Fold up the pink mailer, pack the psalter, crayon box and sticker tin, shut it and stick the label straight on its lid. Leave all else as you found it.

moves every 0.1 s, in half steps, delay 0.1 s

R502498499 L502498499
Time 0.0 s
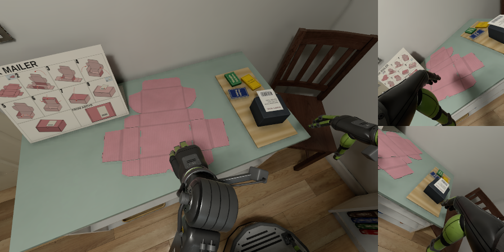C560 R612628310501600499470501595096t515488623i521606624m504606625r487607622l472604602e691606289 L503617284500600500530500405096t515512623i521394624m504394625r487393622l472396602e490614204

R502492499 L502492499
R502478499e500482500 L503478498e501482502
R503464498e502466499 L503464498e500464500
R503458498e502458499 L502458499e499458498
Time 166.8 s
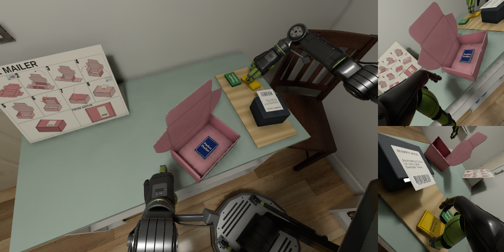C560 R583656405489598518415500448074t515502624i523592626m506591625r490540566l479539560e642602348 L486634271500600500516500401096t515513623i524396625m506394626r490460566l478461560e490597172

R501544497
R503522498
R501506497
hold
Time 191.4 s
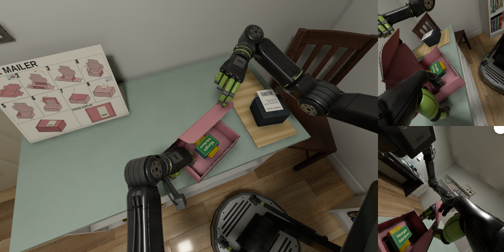C560 R529611339458581458478446418038t521526623i523580625m506577624r490540561l479539555e605608338 L494646291496600499429496429051t515486624i524419626m506422625r490460566l479461560e488605205

R485514495538504498500t494485501i501504500m500506501r500501504l500500503 Lm499484505
R486516499538506498500t494485501i501504500l500500503 Lm499483504
R486518499539506500500t493484501i502505500r500500502l500500502
R487516501537508499500t493484500i502505500m500502500r500500501
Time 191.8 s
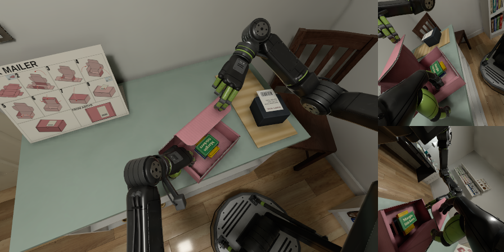C560 R527613339458589484475472407053t518515624i523583625m506583625r490541565l479539559e607608339 L493646291496600499429496429051t515486624i524419626m506421625r490460566l479461560e488605205

R495508503532514495500t493486500i502505501m500503500l500500501 Lm499484504
R504502502527518491500t495486499i502505501m500504500
R506500503523520489500t496489499i501504501m500504500
R505498501523522489500t496490498i501505500m500505500
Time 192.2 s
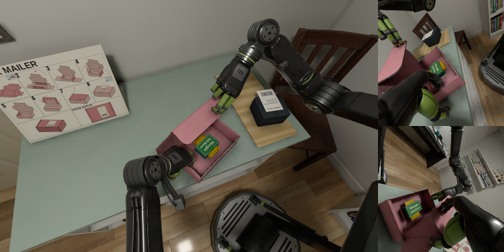C560 R527614339463592508463493407073t513500624i525590626m506587625r490541566l479539560e610608340 L493646291496600499429496429052t515486624i524419626m506420625r490460566l479461560e488605205

R505496501523520489500t500499500
R504498502520514491500t503501501i500506499m500506500 Lm498484504
R502502511511498496500t504503501
R498506520504482500500t503498500i499507499m500508500
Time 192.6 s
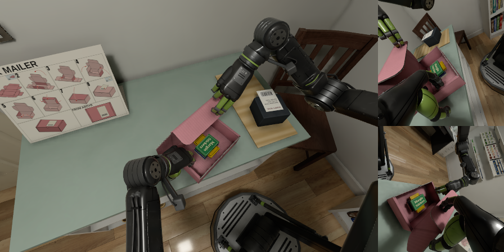C560 R528613340469592524457508410082t514498624i525597625m506593625r490541566l479539560e610606341 L493646291496600499429496429052t515486624i524419626m506420625r490460566l479461560e488605205

R495508524499474503500t501497500i499506500m500507500
R494508522499472505500t500495500i499504500m500508500
R493508520500472504500t500495500m501508500 Lm499484504
R491508521499472503500t500501500i500495501m501502501
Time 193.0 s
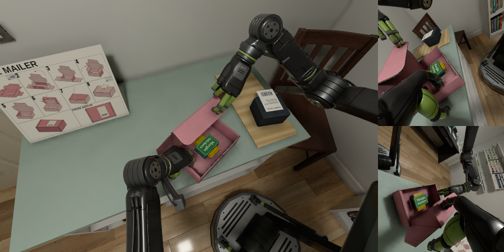C560 R527613344462591516476507403095t515493624i524603624m506604624r490541566l479539560e608603342 L493646291496600499429496429051t515486624i524419626m506420625r490460566l479461560e488605205

R494514517492470502500t500502500i500494501m501498501
R501520513487468501500t500506500i500491501m501495501e489478509
R505522513484468500500m500495500e495468515 Lm499484504
R506520515484468500500t500506500i501493500m500489500e489468509
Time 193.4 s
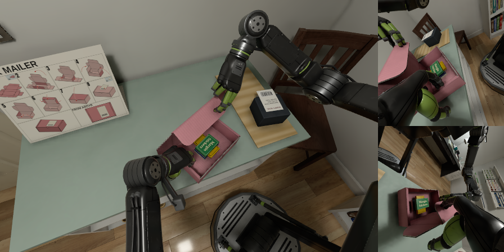C560 R527616346459591498499497400087t515498624i523598625m506602625r490541566l479539560e606598344 L493646291496600499429497429052t515486624i524419626m506420625r490460566l479461560e488605205

R503516512490472499500t500506500i501493500m500488500e484468505
R501512509496478498500t500507500i501492500m500487500e481470504
R498510508500484496500t500507500i500492500m500494500e480472502
R498510508501486495500i500493501m500495500e479474500
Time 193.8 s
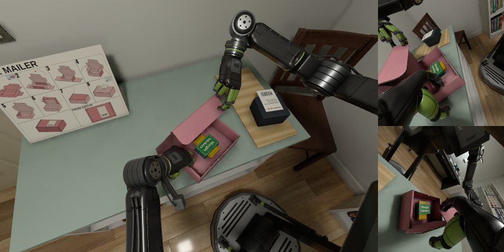C560 R528619347461591486517492402071t515505624i524591625m506592625r490541566l479539560e601591345 L493646291496600499429496429052t515486624i524419626m506420625r490460566l479461560e488605205

Ri500497501m501499500
R498504504502498499500t500506500i500496501m501497500l500500499
Rt500507500i500495500m500497500r500500498l500500498
Rr500500497l500500497 Lm498483504
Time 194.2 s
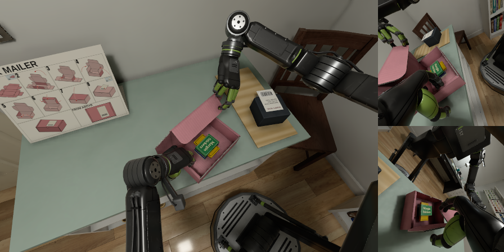C560 R528619347464592485521492403062t515512624i524587625m506590625r490541565l478539559e599589345 L493646291496600499429496429052t515486624i524419626m506420625r490460566l479461560e488605205

hold
Rt500494500i500499500m501496500r500500502l500500502
R500502504502510499500t500494500m501495500r500500502l500500502
R501502506503524498500m501495501
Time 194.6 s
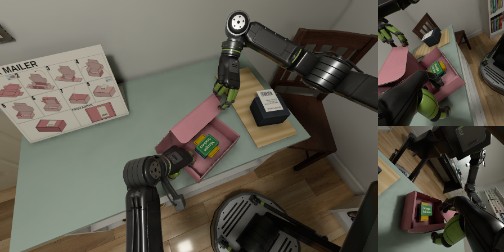C560 R528619348464592486519493402062t515510624i524585625m506588625r490540565l478539559e600589345 L493646291496600499429496429052t515486624i524419626m506420625r490460566l479461560e488605205

R500506507509532495500m501495501r500500501l501500501
R498508504513534495500i500501500m501495501
R494508501515534494500m500494500
R494506501517534493500m500495500
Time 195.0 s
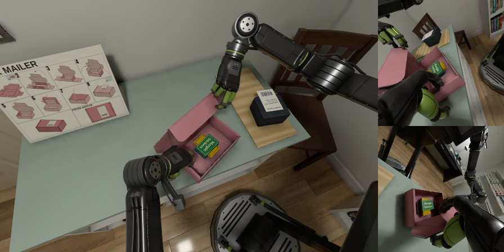C560 R528620348465594500498500400063t515508624i524585625m507586626r490540566l479539560e606592347 L493646291496600499429496429052t515486624i524419626m506420625r490460566l479461560e488605205

R494506501513536490500
R492506502508536491500
R491504501504536491500
R493502500501536490500m499498499
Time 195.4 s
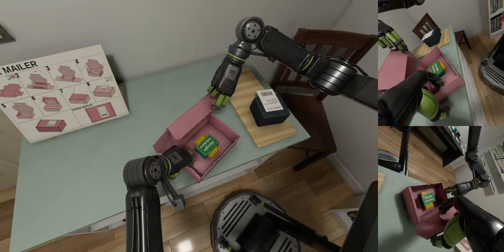C560 R527621349476596517470510405063t513507624i524586625m508584626r490540566l479539560e609594347 L493646291496600499429496429052t515486624i524419626m506420625r490460566l479461560e488605205

R496502498497536490500t503501500m498499499 Lm499483504
R499500494493536492500t504501501
R499498491492536493500m497500500
R498498489490534494500t505501501
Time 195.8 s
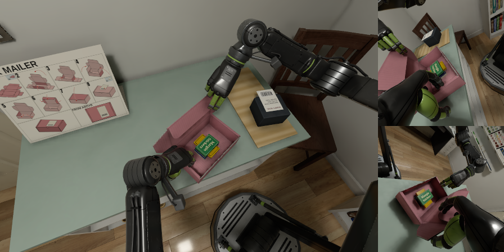C560 R527621347488598518446509416063t513507624i524586625m507583625r490540566l479539560e611595347 L493646291496600499429496429052t515486624i524419626m506420625r490460566l479461560e488605205

R497500488489534493500
R494500485489534493500t506502500m498502501
R490498483488530495500
R487498482490522499500t505503500m499504501
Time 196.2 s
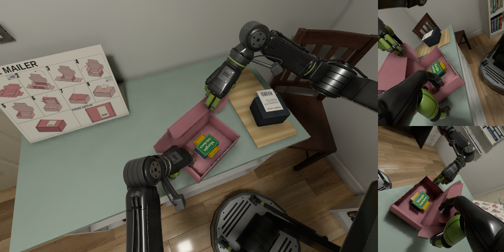C560 R527621344497599512428506431063t515507625i524586625m506582625r490540566l479539560e611597347 L493646291496600499429496429051t515486624i524419626m506420625r490460566l479461560e488605205

R485500483493516500500m499504501
R483500482495510503500m499505501
R481498483496502505500t503504500
R480500486499492505500m500505500
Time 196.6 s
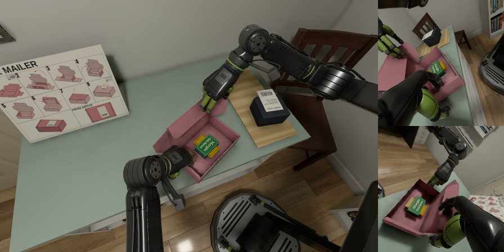C560 R524620340496600508423502436064t517506624i524586625m505584626r490540566l479539560e610598346 L493646291496600499429496429051t515486624i524419626m506420625r490460566l479461560e488605205

R480500489501488506500t501505500m500505500
R483500491503490505500
R488500495502494503500m500503500
R492502498501496502500t499505500 Lm498482504
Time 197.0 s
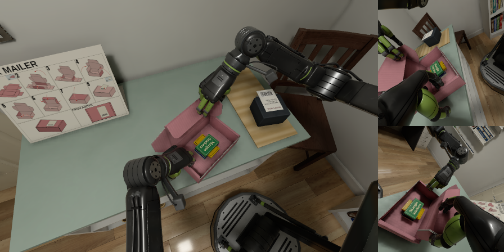C560 R521620338492599508428500431065t517507624i524586625m506587625r490540566l479539560e608598345 L493646291496600499429496429052t515486624i524419626m506420625r490460566l479461560e488605205

R501502502500502500500
R514504508501508495500t499505500e514494508
R525504515503502494500t499505500
R528502521505484501500m500498500
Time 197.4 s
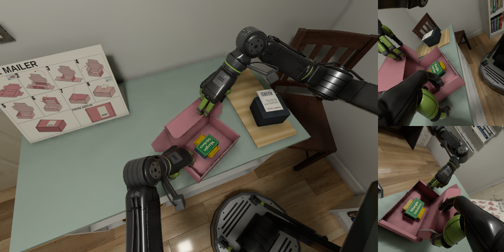C560 R524620339495599510426503432063t515510624i524586625m506590625r490540566l479539560e610598346 L493646291496600499429496429052t515486624i524419626m506420625r490460566l479461560e488605205

R527502519505472509500t500502500m500497500
R527500519504468511500m500496500
R522498515501470513500m500496500
R515496510494472517500t500499500m500496500
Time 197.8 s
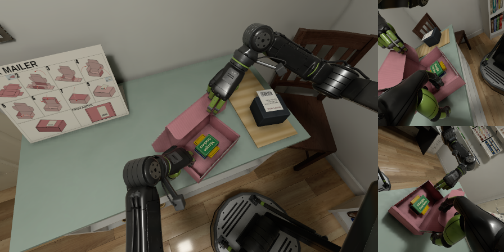C560 R528620342485598511441500419061t515511624i524586625m506588625r490540566l479539560e614598347 L493646291496600499429496429052t515486624i524419626m506420625r490460566l479461560e488605205

R512496505486474520500t500498500
R511494503484474521500t500497500
R510494506483476519500t500499500i500498500m500497500
R509492511480482521500t500504500m500498500
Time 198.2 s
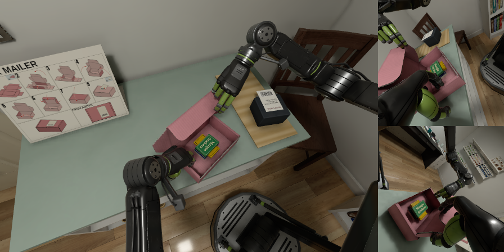C560 R531618343468594495462482409062t515509624i524586625m507585625r490540566l479539560e617601347 L493646291496600499429496429052t515486624i524419626m506420625r490460566l479461560e488605205

R507492512476486523500t501513499i499494500m500495499r500500498l500500498
R509492511476486523500t501524497i499489499m499490498r500500497
R509492511476486523500t502532493i499484499m499484497l500500497
R507490512475486521500t501520495i499490499m500490498r500500497
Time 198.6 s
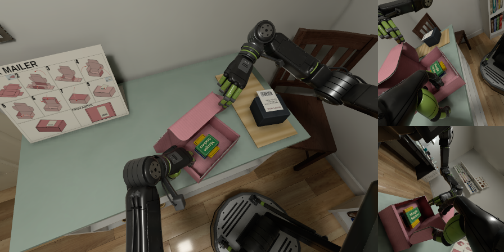C560 R533616344453584474477460411031t516529622i523575625m506575623r490540564l479539558e618604345 L493646291496600499429496430052t515486624i524419626m506420625r490460566l479461560e488605205

R504492507481488516500t501510498i500491499m500492499r500500497l501501497
R502496503491494508500t499490503i500502500m500503501
Rt498474505i501511501m500510503r500500502l500500503
R498500501l499500503
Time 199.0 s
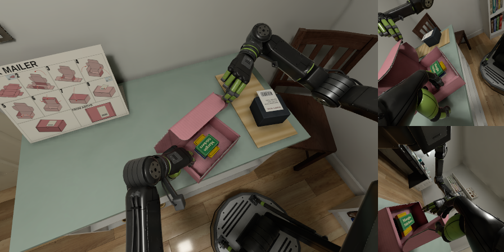C560 R533614345448578464485450414028t516530622i523572625m506573624r491540561l479540555e616605344 L493646291496600499429496430052t515486624i524419626m506420625r490460566l479461560e488605205

hold
Rt500489501r500500502l500500502 Lm499482503
Rt500493500m500501500r500500502
hold
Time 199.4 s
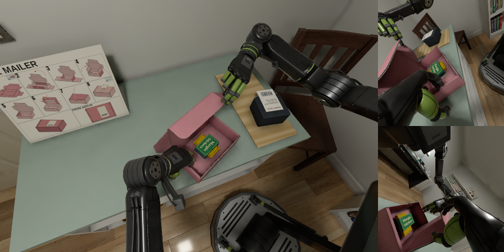C560 R533614345448578464485451414052t515513624i524580625m506580625r491540565l478540559e616605344 L493646291496600499429496429052t515486624i524419626m506420625r490460566l479461560e488605205

Rt500496500
hold
Rt500498500 Li500501500
Rt500499500m501501500
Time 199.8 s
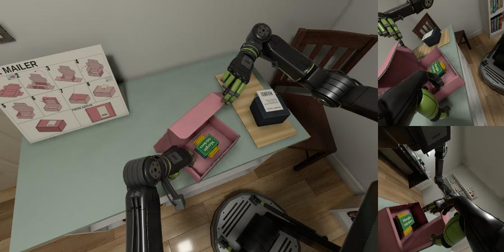C560 R533615345448578464485451414055t515511624i524580625m506580625r490540566l479540560e616605344 L493646291496600499429496429052t515486624i524419626m506420624r490460566l479461560e488605205

R501496502t500501500 Lm498483504
R500480500
R503468501502500499500t500499500i500502500m500502500
R505472504506498499500t500499500 Lm498483504
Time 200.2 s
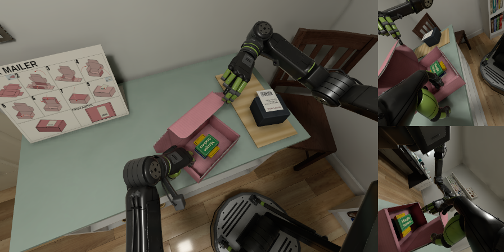C560 R533612345448578464485451414054t515511624i524580625m507581625r490540566l479540560e616604344 L493646291496600499429496429052t515486624i524420626m506420625r490460566l479461560e488605205

R506482506508496498500t500497500i500505500m499505500 Li500501499
R507492508511494496500
R510496510514492496500t500494500i500507500m500506500 Lm498484504
R510498510514492496500m500504500 Li500499500
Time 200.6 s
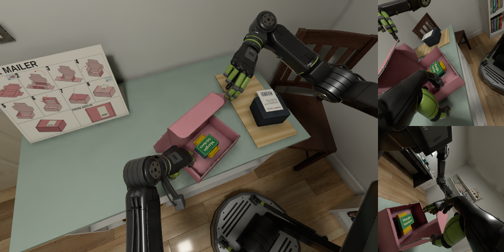C560 R535608346452582469488459410063t515508624i524586625m506586625r490540566l479540560e616600347 L493646291496600499429496429051t515486624i524421625m506420625r490460566l479461560e488605205

R508498509514494496500 Li500499501
R504498507t500499500
hold
hold
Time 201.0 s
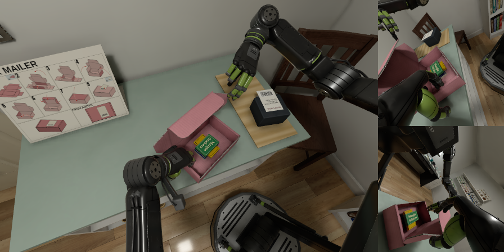C560 R537608348454585473489465407069t515505624i524589625m506589625r490540566l479540560e616598347 L493646291496600499429496430051t515486624i524420626m506420625r490460566l479461560e488605205

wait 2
R498500501
R497502502
Lm499485504
R498502501
Li500500499
hold
R506502499497504499500t500498500i500502500m500502500 L499514494
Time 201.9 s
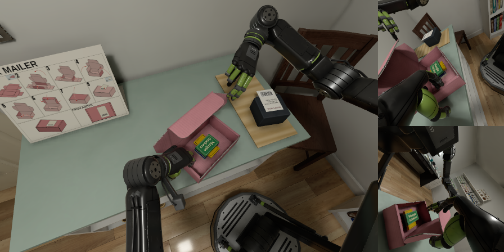C560 R536609348454585473489465407069t515505624i524589625m506589625r490540566l479540560e615598347 L493646291496600499429496429051t515486624i524420625m506420624r490460566l479461560e488605205

R531510494492516498500 L495474491492498502500m498485504
R550520487487524494500t501500500i500500501m500501500e583538496 L493436488498500497500t500503501i500497501m498483503
R552528481486524485500t500501500i500499500m500499500 L490418487516506484500t500503500m500500499
R542530478486520476500m500499500 L488426484531510473500t500506500i500495500m501506497
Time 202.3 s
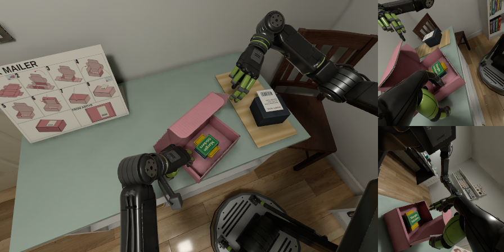C560 R543612347454585474476460412072t515503624i524591626m506590625r490540566l479540560e629605347 L492638290499600499429499430062t514488625i524418625m504404628r490460566l479461560e486602203

R533534476486518471500t500509500i500496500m500496500r500500499l500500499 L484436484536512467500m502509497
R526536478490518471500t500501500i500499500m500499500r500500501l500499500 L480444486535512468500t500507500i500494500m501502498
R520536483497518471500t500512500i500494500m500494499r500500499l500500499 L481456495530514476500
R515538486505516474500t499500500i500500499m500499500r500500501l500500501 L485466502526516485500t501508500i500492500m500494500
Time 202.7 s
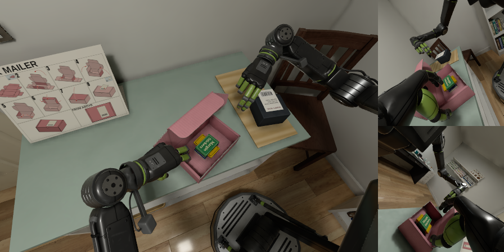C560 R550620342469591472455460420065t515508624i524588625m506588625r491540566l478539559e637607345 L489624288522595524426532440067t514494624i524412625m506412625r490460566l479461560e487603200

R508538486514516476500t500510500i500496500m500495500r500500499l501500499 L488474507520518495500
R502538487520516475500t500499500i500499500m500500501r500500501l501500501 L487480510518518503500t500507500i500493500m500493500
R499538487524514474500t501506500i500495501m500497500r500500499l500500499 L488482512519518505500t500505500i500495500m500494500
R496538486525514476500t500499500i500499500m500499500r500500501l500500501 L486482513518520503500t500507500i500494500m500493500
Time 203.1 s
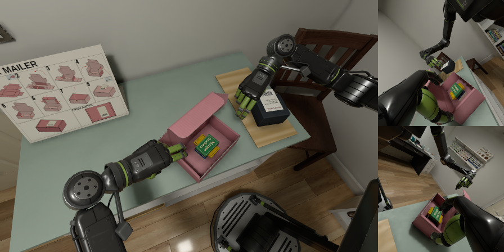C560 R552630340486598486439480423055t515514625i524584625m506584625r491540566l479539559e639607345 L486619291529589536420543457083t515502624i524404625m506405625r490460566l479461560e487602205

R496540486524514477500t500506499i500497500m500496499r500500499l500500499 L486482513516520504500t500506500m500494500
R494542485520514479500t500498500m500497500r500500501l500500501 L487482514517518506500t500507499i500497500m500493500
R487544486514510485500 L488482516519518505500i500496500m500494500
R487544489508506491500 L489484520517522506500t500503499i500495499
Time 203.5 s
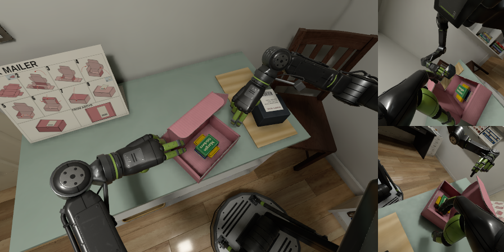C560 R551639337502600503430503428050t515516624i524581625m506581625r491540566l479539559e635607345 L483615294531584543414545475096t515510624i524399625m506396625r490460566l479461560e487599213

R493538495504502495500 L488490535514530513500
R499530498 L496496544512532516500t500498501i500502501m500503500
R503526501 L512502537507526512500t500497501
R505532501 L522510526503520505500t500493501i500506501m500505500
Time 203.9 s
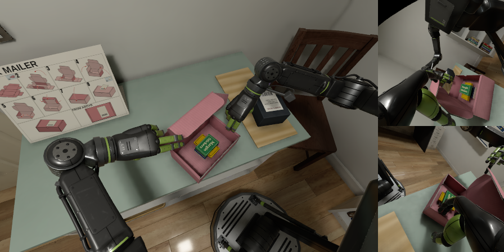C560 R549646336504600505430506429051t515514625i524579625m506580625r491540566l478539560e634609344 L481614302534582545408539499096t515511623i524396625m506395625r490460566l479461560e488591229

L527512523502518503500m500505500
R506528503 L522512522501516506500t500495500i500504500m500505500
R506528503i499503501m500502501 L510512517499512514500t500495500i500504500m500505500
L502508511497508523500t500495500i500504500m500505500
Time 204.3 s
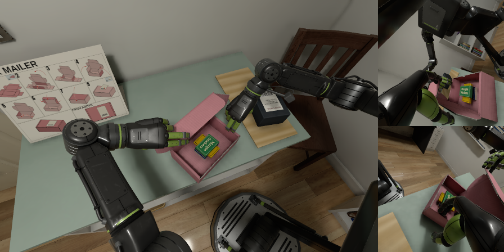C560 R549646336503600503430504429050t515514625i524578624m506579624r491540566l478539560e634610344 L486617306536583542407535512087t515504624i524402626m506401625r490460566l479461560e490589237

Ri499504502m500503502 L501508509497506527500t500495500i499504500m500505500
L501510509498508529500t500495500i499510500m500512500
Ri499505502m500504502 L500510507497508527500t500495500
L500510507498506524500t500495500i500504500m500505500e495492499
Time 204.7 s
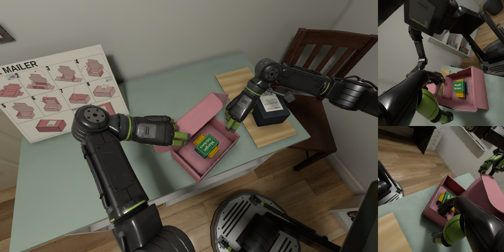C560 R549646336502600503430504429050t515514625i524578625m506579625r491540566l478539560e634610344 L486619308522590538403516518074t515498624i524410626m506408625r490460566l479461560e490588237

Ri499506501 L499506505499504514500t500498500i500499500
L498502501t500493501i500501500m500503500r500500499l500500499
Rm500504501 Lt500494500r500500498l500500498
L499502498498494501500r500500497l500500497
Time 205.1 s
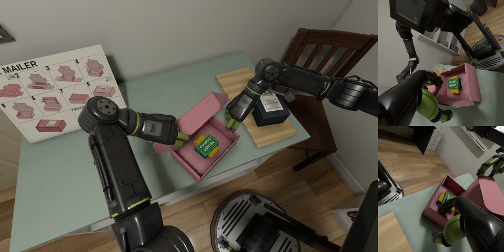C560 R549646336502600503430504429051t515514625i524579625m506580625r491540566l478539560e634610344 L485620309515592537402507520065t515492625i524413626m506411625r490460566l479461560e490587237

Ri498506501 L501502497496480505500
L501504497496470509500t500504500r500500501l500500501
Ri498506501 L502504499495466512500t500503500
L501504502494466513500t500503500m500503500
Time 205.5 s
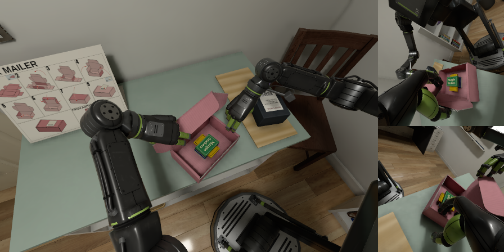C560 R549646336502600503430504429051t515514625i524580626m506580625r491540566l478539560e634610344 L485621308504593536400503504062t515491624i524414626m506413625r490460564l478461558e488591230

L499504503494466513500m500503500r500500501
Rm501503501 L500504504492466514500t501501500
L500504507490466510500t501495500i500501500
Ri498507500 L500504507490466503500t501490500i500503500m499504500r500500498l501500498
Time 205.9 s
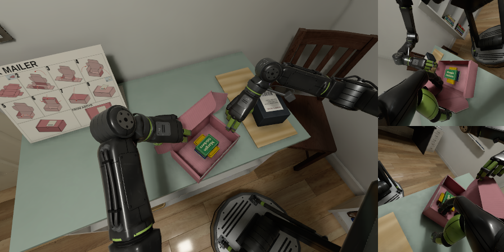C560 R549646336502600503430504429052t515514625i524580626m506581625r491540566l478539560e634610344 L485622308486595529402492479064t514493624i524414626m507414625r490460566l478461559e487592226

L501502506491464501500t502488500i500504500m499505500r500500497
L503502505492464498500t502492500m499504500l501499497e497500490
L506500503493466492500m499505500r500500497
L508498502495466487500t502498500m499503500r500500497l500500498
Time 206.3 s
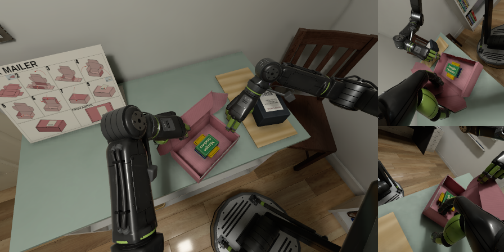C560 R549646336502600503430504429052t515514625i524580625m506581625r491540566l478539560e634610344 L485622309481597518411490455055t513487624i524418626m507415625r490460563l479460557e486593224

L510500501495464487500t502499500i500499500l500500498
L513500502494464490500t502500500m499500500r500499498
L515500505494466490500t503501500m499499500r500499500l500500501
Ri498507501 L516500507494470490500i500499500r500499502
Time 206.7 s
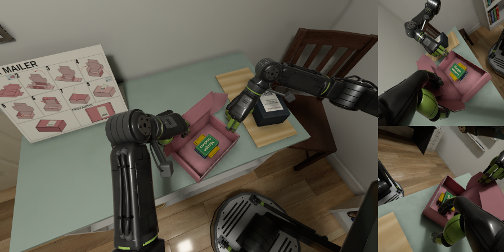C560 R549646336502600503430504429052t515514625i524580625m506581625r491540566l478539560e634610344 L488622309486599509425495434055t512488624i524417626m507418625r490459560l479460554e486594222

L518500511496476489500t503500500m500498500l500500502
Ri498508501 L521500516499482491500m500497500r500500503l500500502
L520500518500488493500t503499500
Rm501502502 L517500518502496496500
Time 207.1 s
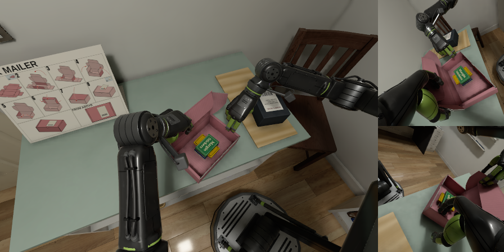C560 R549646336502600503430504429052t515514625i524580625m506581625r491540566l478539560e634610344 L492621311492600505436499423059t512491624i524417626m507418625r491459563l478460557e487596223

L514500520504506500500i500499500r499500501
L514500520505510501500l501501501
L511500519505510501500r500500501
Ri501500500 L508500514504510500500
